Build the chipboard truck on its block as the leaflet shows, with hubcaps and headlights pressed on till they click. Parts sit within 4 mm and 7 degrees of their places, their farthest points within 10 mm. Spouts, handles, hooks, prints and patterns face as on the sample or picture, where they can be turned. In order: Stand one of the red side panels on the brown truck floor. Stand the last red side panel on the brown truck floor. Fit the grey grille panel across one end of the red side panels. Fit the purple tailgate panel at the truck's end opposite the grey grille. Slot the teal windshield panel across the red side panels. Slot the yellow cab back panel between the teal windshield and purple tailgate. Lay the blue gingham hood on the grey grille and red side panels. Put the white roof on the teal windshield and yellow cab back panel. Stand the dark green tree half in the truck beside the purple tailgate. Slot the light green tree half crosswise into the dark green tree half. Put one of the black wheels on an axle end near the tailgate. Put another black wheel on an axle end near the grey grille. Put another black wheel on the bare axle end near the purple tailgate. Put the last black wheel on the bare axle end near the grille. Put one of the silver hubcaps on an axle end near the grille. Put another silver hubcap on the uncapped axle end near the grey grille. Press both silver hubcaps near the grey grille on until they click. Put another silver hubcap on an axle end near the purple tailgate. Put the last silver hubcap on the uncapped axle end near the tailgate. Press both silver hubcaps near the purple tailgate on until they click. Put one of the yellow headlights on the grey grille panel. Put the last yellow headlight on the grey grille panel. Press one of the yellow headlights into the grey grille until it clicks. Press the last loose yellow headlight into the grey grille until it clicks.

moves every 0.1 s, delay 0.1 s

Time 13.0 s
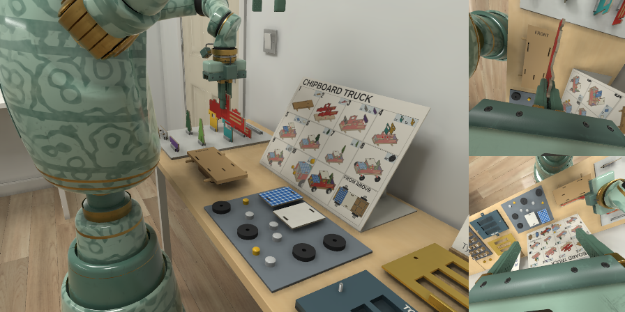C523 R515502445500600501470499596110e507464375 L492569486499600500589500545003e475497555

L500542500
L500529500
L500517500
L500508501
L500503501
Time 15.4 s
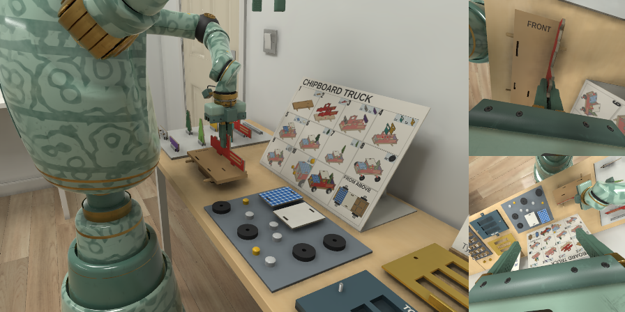C523 R515502445500600501470499596110e507464375 L492595486499600499589501545003e476516553

L499506500
L499507500
hold
L500500500500500500500
hold
hold
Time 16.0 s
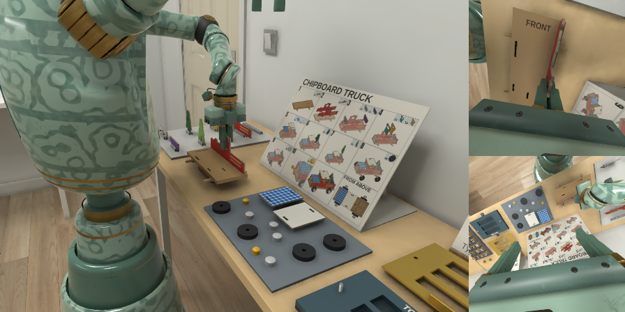C523 R515502445500600501470499596110e507464375 L492596486499600499589501545003e476517553

hold
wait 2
L499500500500500500512
hold
hold
L500492500
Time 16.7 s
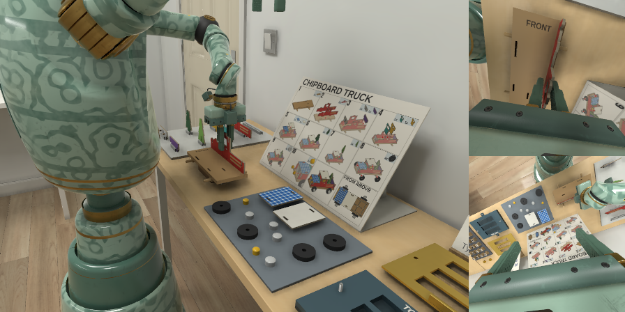C523 R515502445500600501470499596110e507464375 L492597486499600499589501545015e476517553

L500480500
L500469500
L500462500
L501465510
L502475525
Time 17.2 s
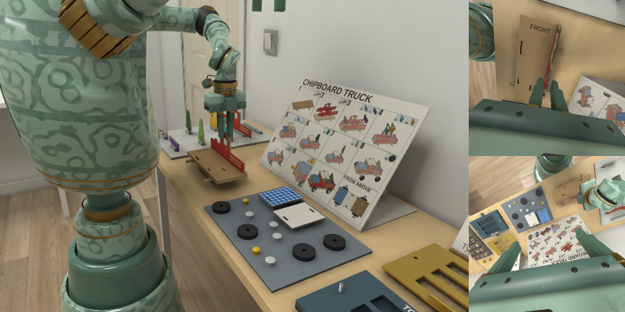C523 R515502445500600501470499596110e507464375 L492585486500600499589501545015e476508554

L503487542
L505495554500500501505
L505500560
L505502561501500500500
L505502560501500500503
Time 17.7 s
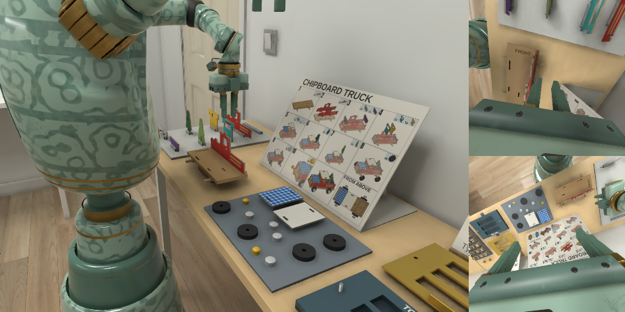C523 R515502445500600501470499596110e507464375 L495578509499600498589502545020e462504571

L506502561501500500506
L506502561
L505501561
L505501560
L505502560
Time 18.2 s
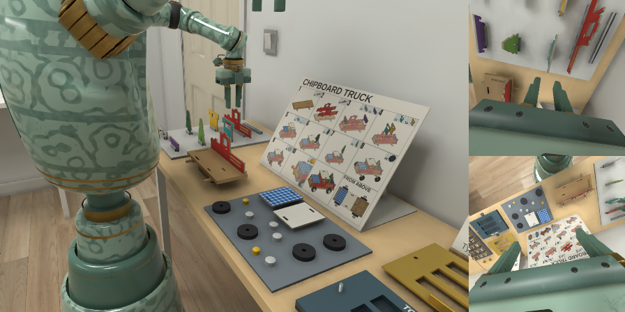C523 R515502445500600501470499596110e507464375 L499579541500600499590501545026e443506585

L505502558
L505501554
L504505540
L502510520
L501511506
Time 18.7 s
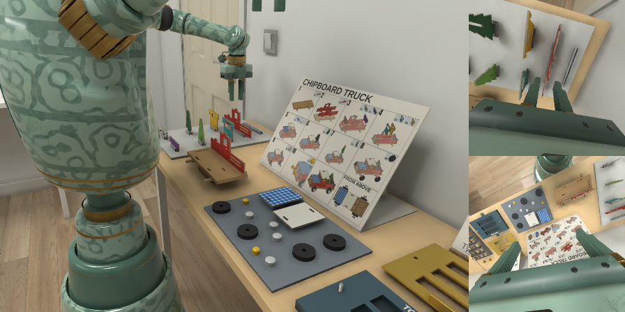C523 R515502445500600501470499596110e507464375 L502580570500600499589501545026e433508588

L500508501
L500504500
hold
hold
hold
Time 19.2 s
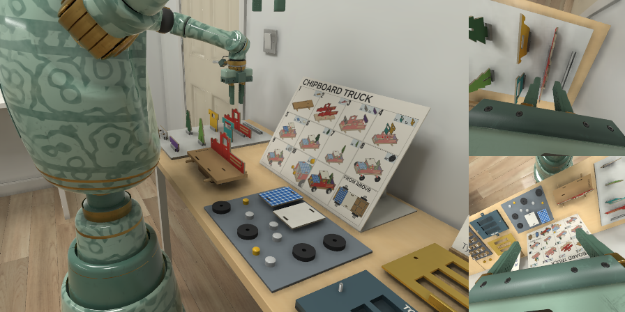C523 R515502445500600501470499596110e507464375 L502584572500600499589500545026e434510588

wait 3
L499511500
L499523500
L499533500500499499500
L500535500
L499529500
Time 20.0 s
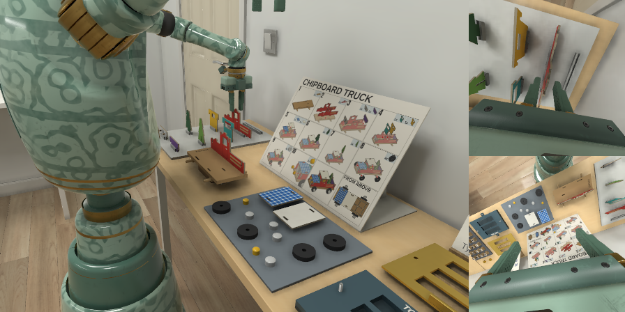C523 R515502445500600501470499596110e507464375 L502593572500600499589500545026e435514588

L499518500
L500509500
hold
hold
L499499499500501500474
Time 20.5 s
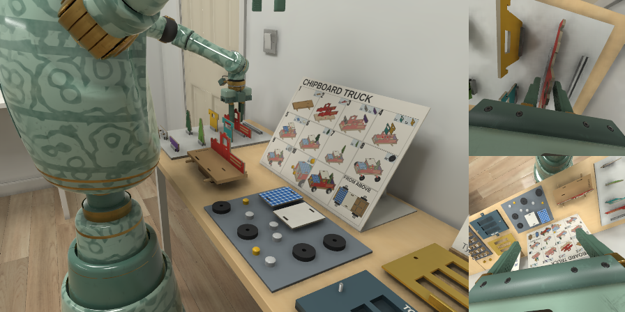C523 R515502445500600501470499596110e507464375 L502602572501600499589500546026e436518586

hold
hold
hold
hold
hold
L500491500
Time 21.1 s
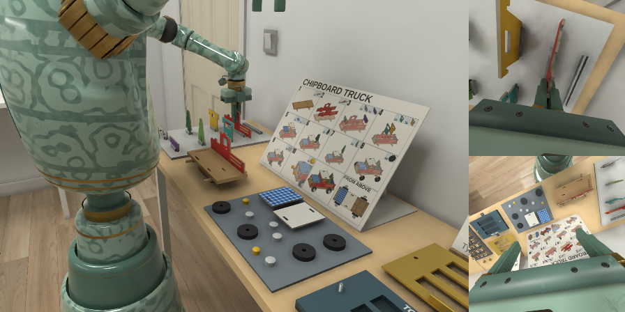C523 R515502445500600501470499596110e507464375 L502602572501600499589499545003e436518586

L500482500
L500470499
L499461498e495481504
L497454488e494477504
L493452475e495478503
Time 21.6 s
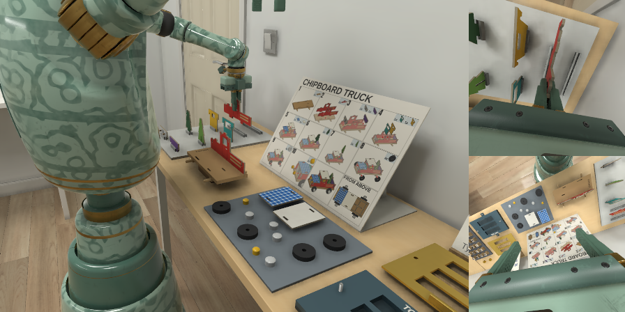C523 R515502445500600501470499596110e507464375 L502588571501600500589499545003e434513588

L488464458e499483501
L485479444499499501500
L484487438
L484488437
L484488437
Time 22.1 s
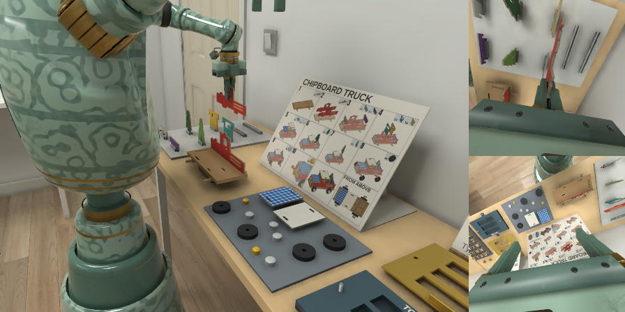C523 R515502445500600501470499596110e507464375 L495574546501600499589500546003e435504588

L483489436
L483488437
L483488436
L483488436
L483489436
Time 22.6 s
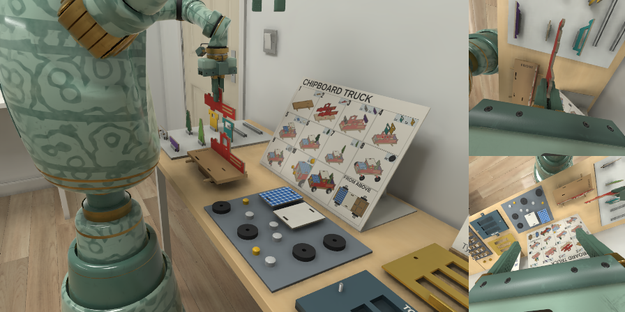C523 R515502445500600501470499596110e507464375 L485567513500600500589500546003e452499579

L483489435
L484493437
L485510446
L488529457
L493545475
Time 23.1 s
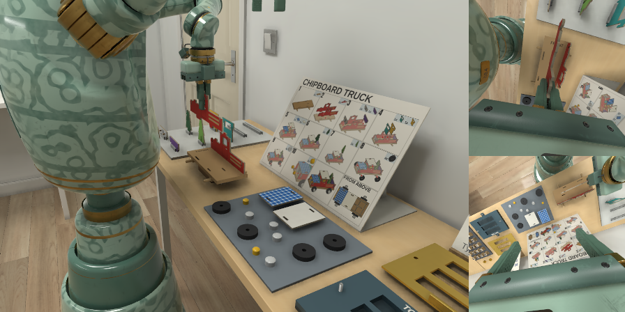C523 R515502444500600501470499596110e507464375 L477567482499600500589501545003e474492555

L497552490
L498545497
L498532499
L499519499
L500509499
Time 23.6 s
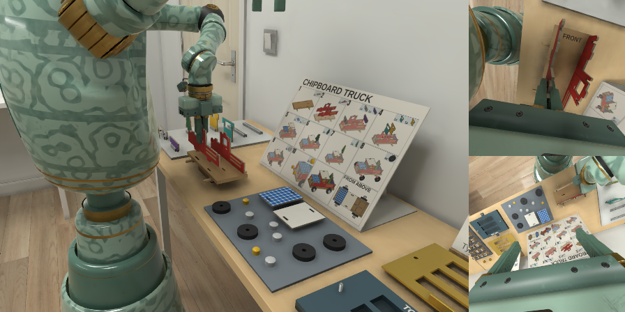C523 R515502445500600501470499596110e507464375 L475589478499600499589501546003e480509547

L500503500
hold
L499500500
hold
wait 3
L500501500
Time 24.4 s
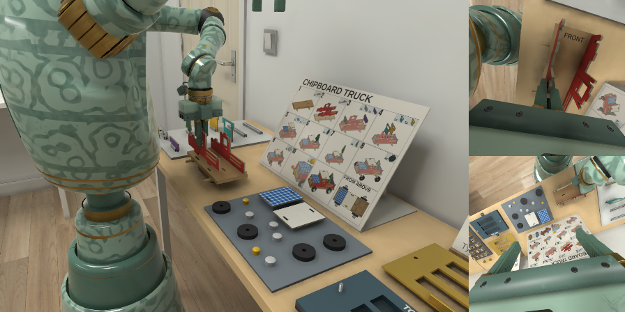C523 R515502445500600501470499596110e507464375 L475590478499600499589501546003e479511547

L500503500500501500500
L500504500
L499504500
L499504500
L499505500501501500500
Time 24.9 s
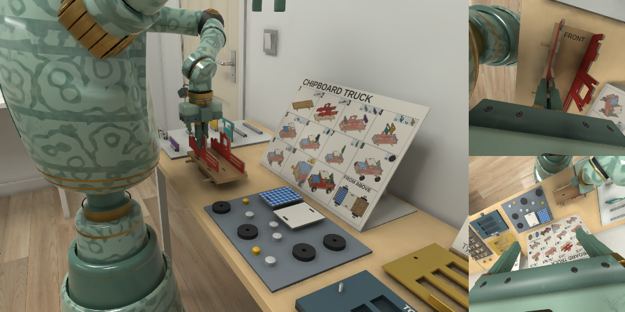C523 R515502445500600501470499596110e507464375 L475592478499600499589501545003e479513547

L500504500
L500503500
L500503500
hold
L499503500
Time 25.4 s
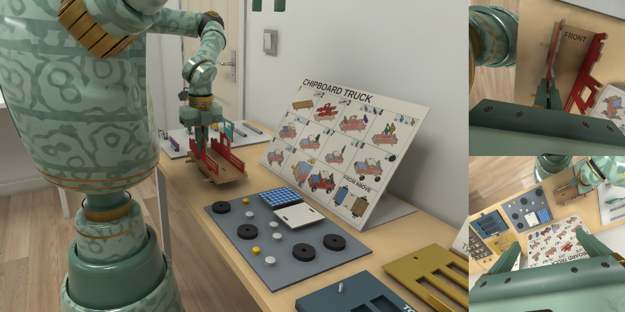C523 R515502445500600501470499596110e507464375 L476595478499600500590501544003e480514546

L499504500
L500506500
L500507500
L499507500
L499505500
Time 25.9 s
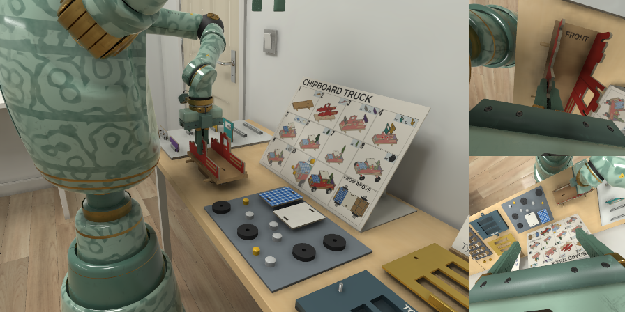C523 R515502445500600501470499596110e507464375 L476597478499600499590501544003e479516546

L500500500500500500500
hold
hold
hold
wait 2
L499500500500500500531
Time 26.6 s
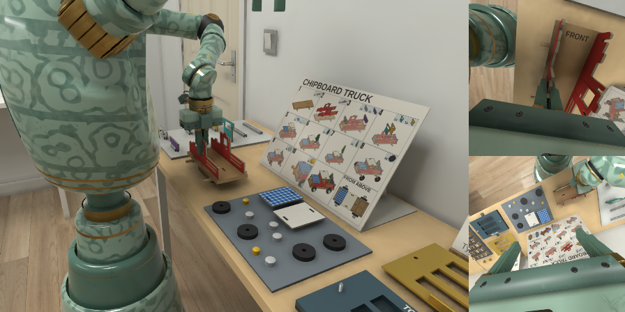C523 R515502445500600501470499596110e507464375 L476597478499600499590501544003e479516546

hold
hold
hold
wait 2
R499498500 L500497500
R499492500e498492500 L500491500e500485497
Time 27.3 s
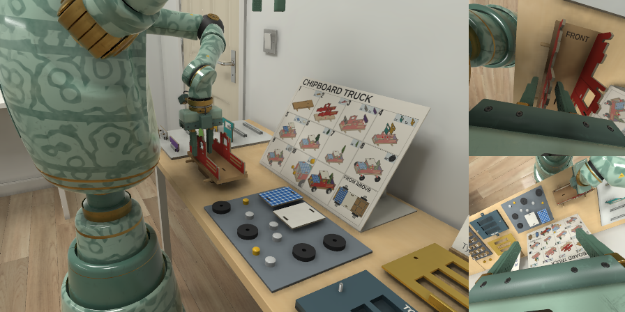C523 R515502445500600501470499596110e507464375 L475597478499600499590501544034e479516546

R498483500e496483499 L500484500e500472495
R498476499e494477500 L500477500e499465494
R498474499e494476500 L499475500e498465495
R500476500e495476500 L500475500e497468496
R501478500e495477500 L500477500e496471497
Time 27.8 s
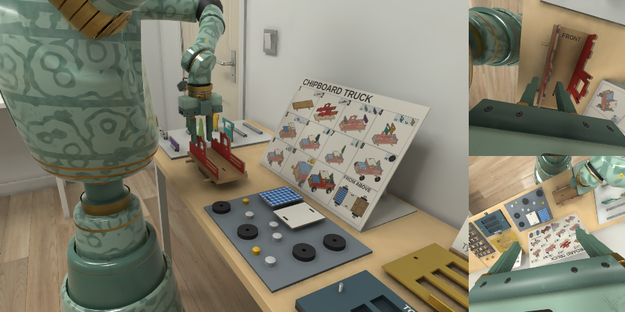C523 R514491445500600501470499595110e505455375 L476586478500600499590501544034e479502544

R500480500e496479500 L499480500e497474497
R499480500e496480500 L499480500e497475497
R500481500e497480500 L500481500e497476497
R500480500e497479500 L500480500e497475497
R500481500e497479500 L499481500e498475496
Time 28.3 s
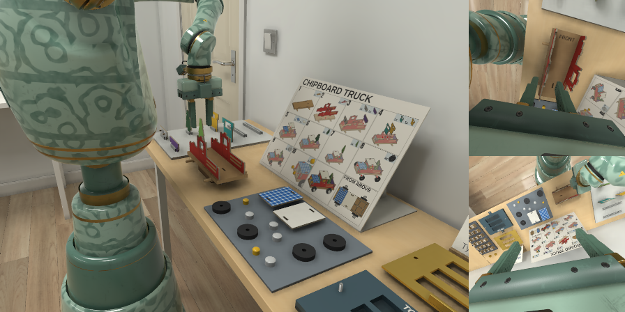C523 R515480445499600501470499595110e502443375 L476575478499600499590501544034e477487542

R500486500e499482500 L499486500e498478496
Re500490500 L500493500e499487496
Le500495498
hold
hold
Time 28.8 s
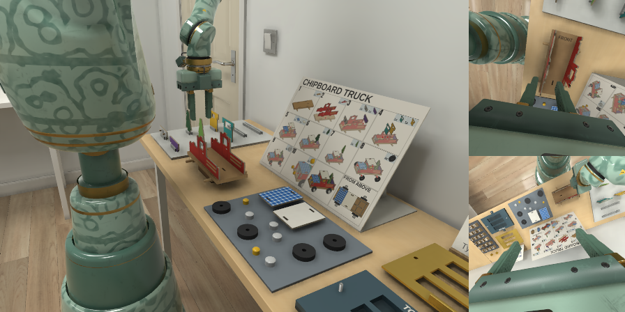C523 R515476445499600501470499596110e502436375 L475571478499600499590501544034e476479541

hold
hold
R499499501
R498501502501501501500
R496504505503502504500
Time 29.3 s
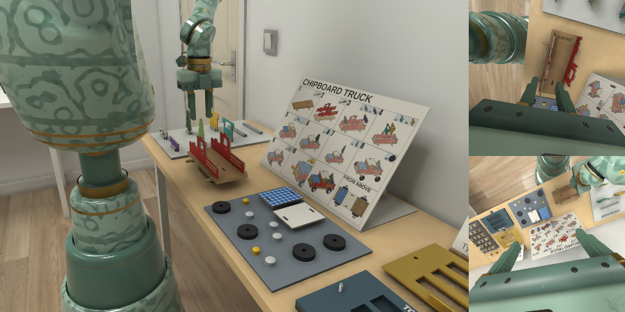C523 R515475445499600501471499596110e502436375 L476570478499600499590501544034e476478541

R493506507504504506500e504506500
R490507510505505509500e504506500
R486509513506507511500e506510499
R483510516508509514500e509516499
R481508518509511517500e509517498
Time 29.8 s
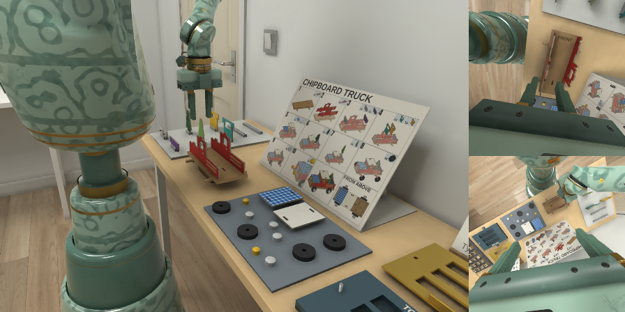C523 R510480450485598510481487597110e504440375 L475570478499600499590501544034e476478541

R479506521509513521500e509519498
R476504523509516524500e509521498
R475500525509518528500e509524496
R475494526508521533500e509525497
R477488527505523537500
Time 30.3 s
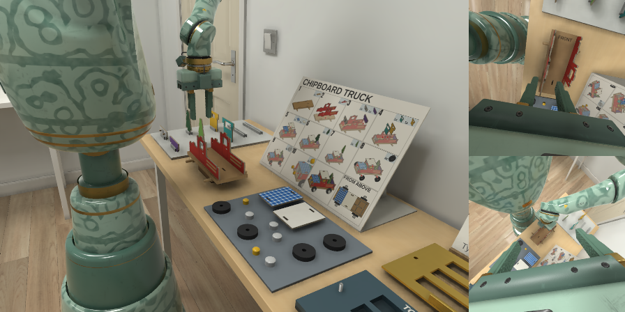C523 R498481462451580534518471594110e509450374 L476570478499600499590501544034e476478541

R481482528503525542500
R488477527501526546500
R498472525498526551500
R509469523495526557500
R522470521492525562500
